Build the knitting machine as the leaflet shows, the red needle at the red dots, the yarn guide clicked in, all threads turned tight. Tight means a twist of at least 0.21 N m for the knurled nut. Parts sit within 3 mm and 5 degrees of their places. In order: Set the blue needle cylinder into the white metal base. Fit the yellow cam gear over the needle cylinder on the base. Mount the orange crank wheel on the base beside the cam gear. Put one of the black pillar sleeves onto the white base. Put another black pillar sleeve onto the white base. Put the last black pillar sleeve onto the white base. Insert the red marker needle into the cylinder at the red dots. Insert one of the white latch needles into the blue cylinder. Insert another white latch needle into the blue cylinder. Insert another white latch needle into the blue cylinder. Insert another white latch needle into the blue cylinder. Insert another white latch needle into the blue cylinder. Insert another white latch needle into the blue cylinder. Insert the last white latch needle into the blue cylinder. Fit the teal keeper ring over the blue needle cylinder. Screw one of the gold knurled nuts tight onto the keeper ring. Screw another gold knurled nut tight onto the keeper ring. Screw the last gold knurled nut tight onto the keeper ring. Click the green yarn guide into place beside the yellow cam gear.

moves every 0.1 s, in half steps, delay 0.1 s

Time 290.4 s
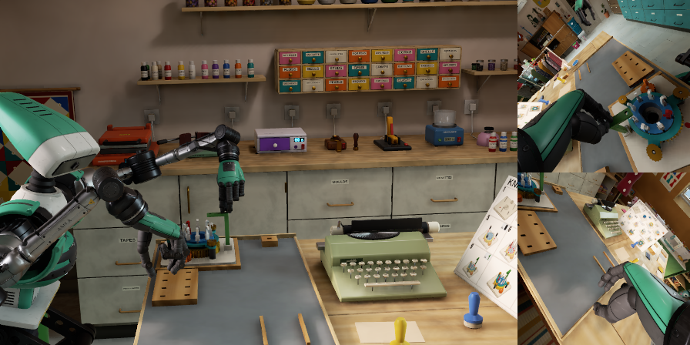C513 R447621568500600500588500548030t515524624i524569625m506569625r490540566l478539560e362622541 L473632712501600499494501600000t514458622i525450626m505447626r490458560l479459555e405614772

Li499500500
L496500502t503483494i497508497m500510495r500500501
L496496502t505468483i495516492m499518489r500500499
L496492502t505472484i496512494m500517489r500500499
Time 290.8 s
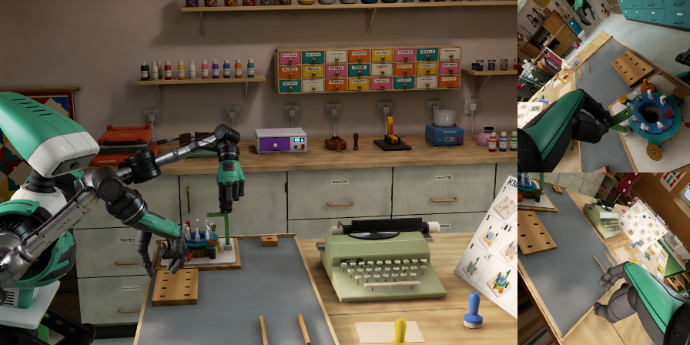C513 R447621567500600500588500548030t515524624i524569625m506569625r490540566l478539560e362622540 L473632712501600500494500600000t514457622i525450626m505447626r490458560l479459555e405614772

Lt503492494i501500498m500504495r500500502l500501501
Lt501514501i503487501m499489500r500501505l501502503
Lt499525503i502482502m500483501l500502503
Li502484502m500486502r500501503l500501502
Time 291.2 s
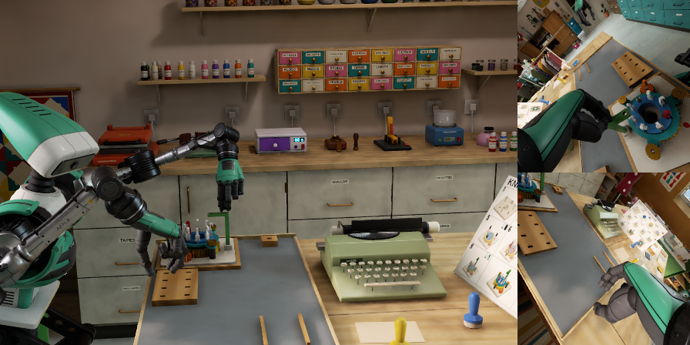C513 R447621568500600500588500548030t515524624i524569625m506569625r490540566l478539560e362622540 L472631712501600500494500600000t515452619i525447625m505446624r490459562l479461556e405614772

Lt499513502i500491500r500500502l500500502
Lt500504501i499497499
hold
Lt501499501i499500500m501500500
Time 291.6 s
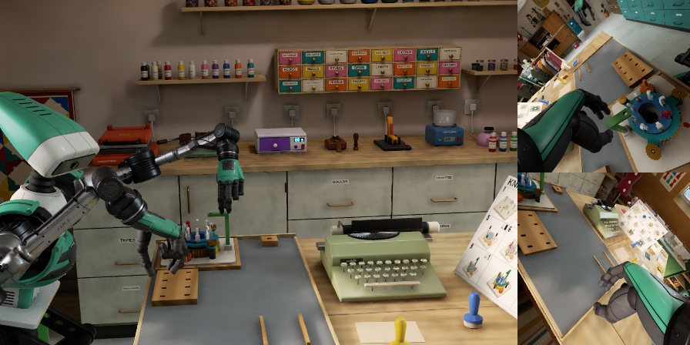C513 R447621567500600500588500548030t515524624i524569625m506569625r490540566l478539560e362622540 L472631712501600500494500600029t514475623i525431626m505432626r490460566l479462559e405614772

Li499501500
hold
Li499501500m500501500
hold
L498502500502500492500
L494504498503502476500
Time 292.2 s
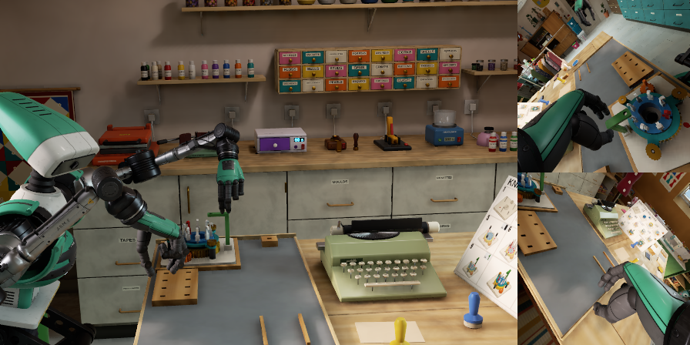C513 R447621567500600500588500548030t515524624i524569625m506569625r490540566l478539560e362622540 L472631712501600500494500600027t515474624i524432626m506433626r490459566l479461560e405614772

L494512498501502472500
L496522500501500484500
L498524502t500496501i500506500m500506500
Lt500491501
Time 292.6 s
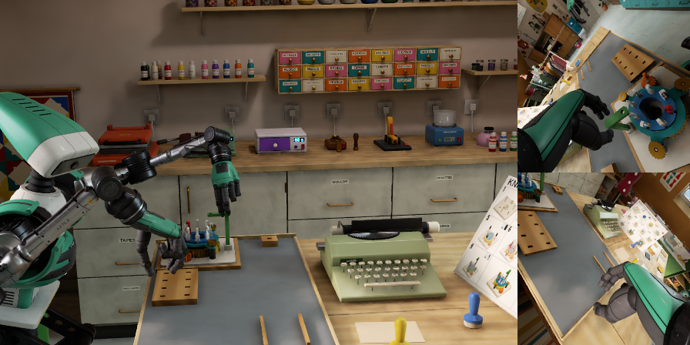C513 R447621568500600500588500548030t515524624i524569625m506569625r490540566l478539560e362622540 L472634712515599501494499600027t515474624i524432626m506433626r490459566l479461560e401616776

Lt500490500i500507499m500506499
Lt500494499i500502499m500501499
L500500500t501496498i499504499m500503499
L500500500t502488496i499507498m500507497r500500498l500499498
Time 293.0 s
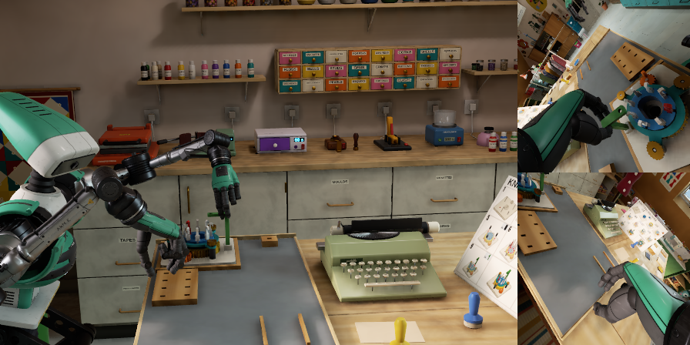C513 R447621567500600500588500548030t515524624i524569625m506569625r490540566l478539560e362622540 L472636712515599502494499600015t514468625i524438626m506437626r490459566l479461560e400617777

Lt502480493i498511497m499511496r500500497l501500497
Lt502479492i498511496m499511495l501500497
Lt502479492i498511496r500500497l501499497
Lr500500497l501500497
Lr500500497l500500498
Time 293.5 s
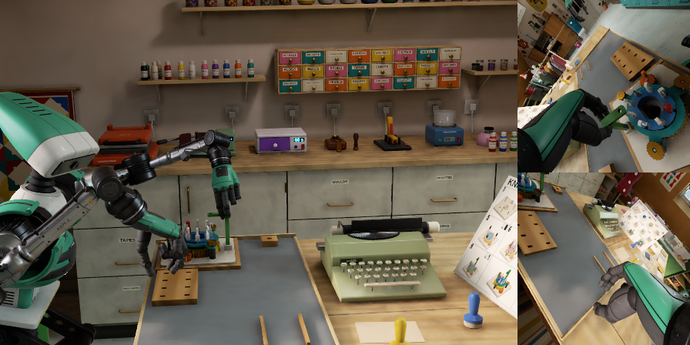C513 R447621567500600500588500548030t515524624i524569625m506569625r490540566l478539560e362622540 L472636712515599501494499600013t515467624i523439625m506439625r490460563l479461556e400617777

Lr500500497l500500498
hold
Lr500499497l500499498
hold
hold
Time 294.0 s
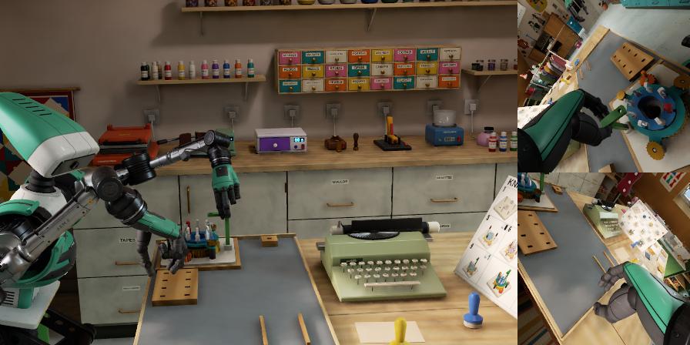C513 R447621567500600500588500548030t515524624i524569625m506569625r490540566l478539560e362622540 L472636712515599501494499600013t515467624i523439625m506439625r491459558l479460553e400617777

L500496500r499499499l500499499
hold
L500496500500500498500
Lr500499499l500499500
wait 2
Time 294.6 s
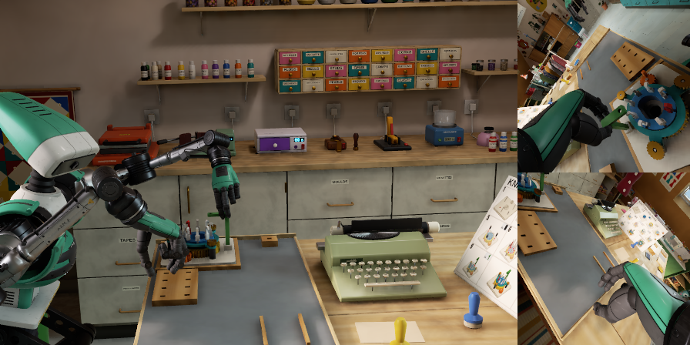C513 R447621567500600500588500548030t515524624i524569625m506569625r490540566l478539560e362622540 L472636712516599502494499600013t515467624i523439625m506439625r490458556l478459551e400617777

L500494500
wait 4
L498496500t501484495i499508498m500508497
L498498500t500495498i500503499m500503499
Lt500501500i500499500m500499500
Lt500501500
Lt500501500i500498500m500498500
Lt500502500i500498500m500498500
Lt500505500i500496500m500496500r500501501l500501501
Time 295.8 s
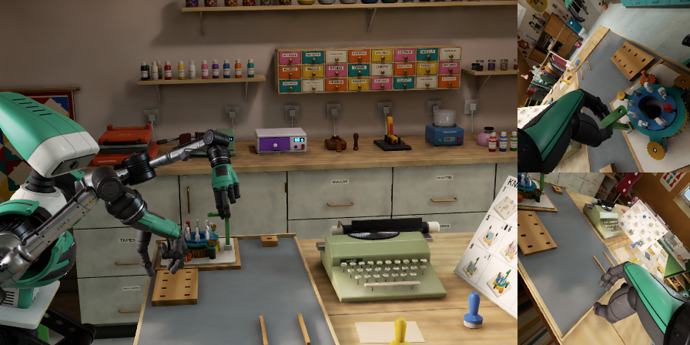C513 R447621567500600500588500548030t515524624i524569625m506569625r490540566l478539560e362622540 L472635712516599501494499600018t515469624i524437626m506436626r490457556l478458551e400617777

L500500500r500503503l500500503
Lr500502506l500501504
Ll501503504
L500496500r500500503l501502504
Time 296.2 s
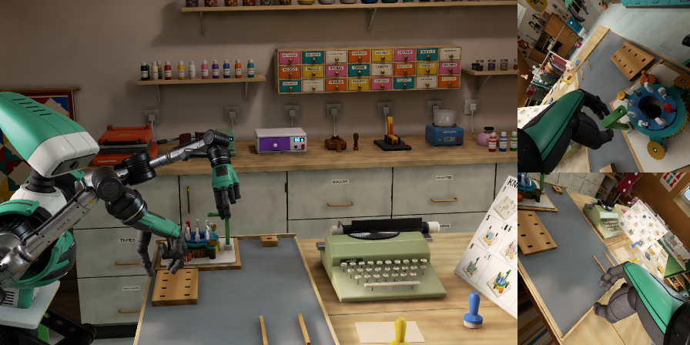C513 R447621567500600500588500548030t515524624i524569625m506569625r490540566l478539560e362622540 L472635712516599502494499600026t515474624i524433626m506433626r490460561l478459554e400617777

L500478500r500500502l501501504e502486496
L496458506500496500500r500500502e496478500
L481454533500476504500r500500502e471480523
L463460564498454508500r500500502l500500501
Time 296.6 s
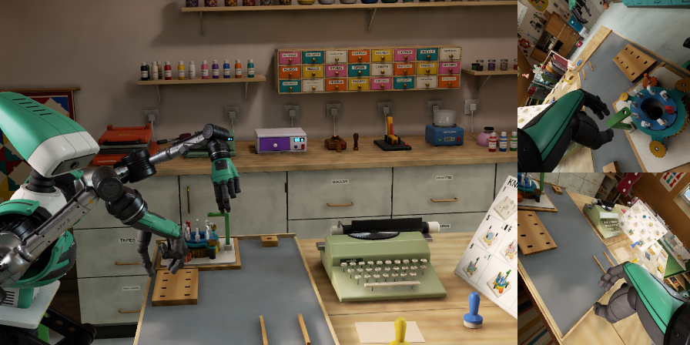C513 R447621567500600500588500548030t515524624i524569625m506569625r490540566l478539560e362622540 L472631712516599502493499600026t515474624i524433626m506433626r490460563l479461559e400614777

L450470590496436508500r500500502
L443474602496428508500
L439476603496426510500
L441476603494424510500
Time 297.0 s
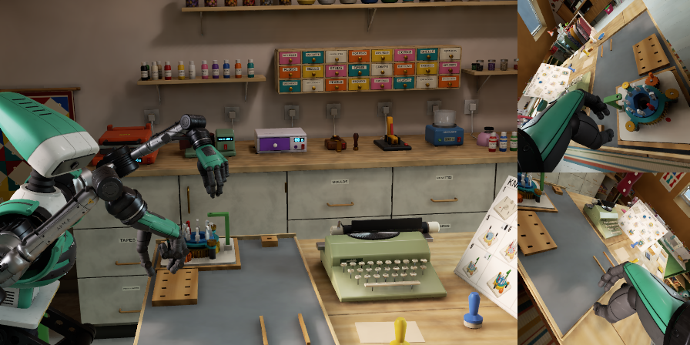C513 R447621568500600500588500548030t515524624i524569625m506569625r490540566l478539560e362622541 L460624733508600505446500584026t515474624i524433626m506433626r490460566l479461560e384613788

L443476602492424510500
L446480598492430508500
L459494574496448506500
L474506545498468504500
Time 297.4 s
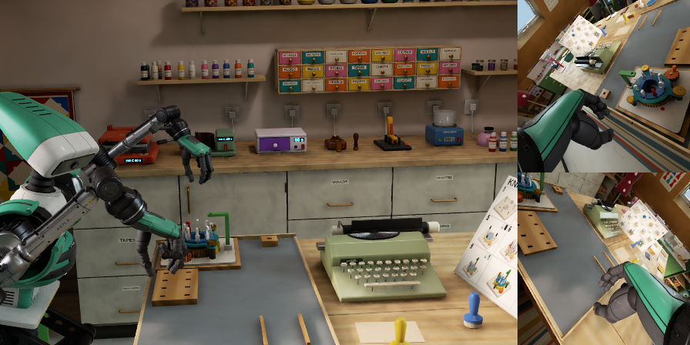C513 R447621567500600500588500548030t515524624i524569625m506569625r490540566l478539560e362622540 L449620751501600501413501549026t515474624i524433626m506433626r490460566l479461560e364615796

L489508518500486502500
L498502504500496500500
hold
hold
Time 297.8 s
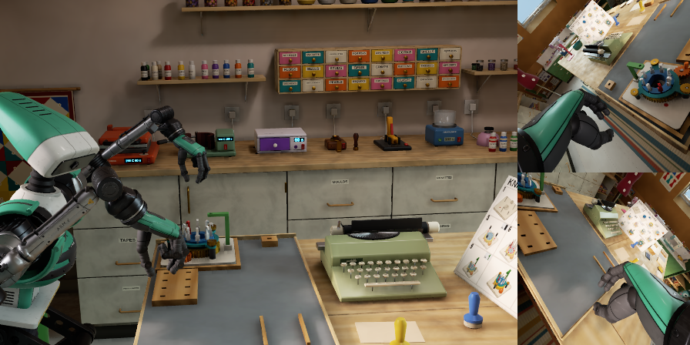C513 R447621567500600500588500548030t515524624i524569625m506569625r490540566l478539560e362622540 L446621757500600500407500536026t515474624i524433626m506433626r490460566l479461560e358617797

L500500500
hold
hold
hold
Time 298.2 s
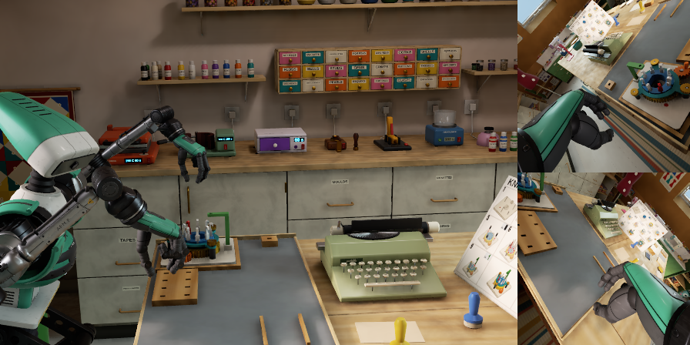C513 R447621567500600500588500548030t515524624i524569625m506569625r490540566l478539560e362622540 L446621757500600500407500536026t515474624i524433626m506433626r490460566l479461560e358617797

hold
hold
hold
hold
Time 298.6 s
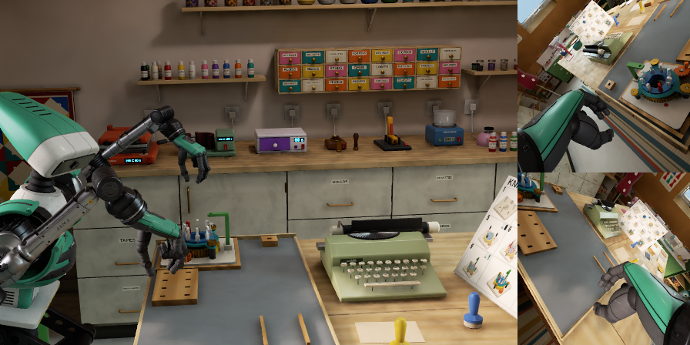C513 R447621567500600500588500548030t515524624i524569625m506569625r490540566l478539560e362622540 L446621757500600500407500536026t515474624i524433626m506433626r490460566l479461560e358617797

done
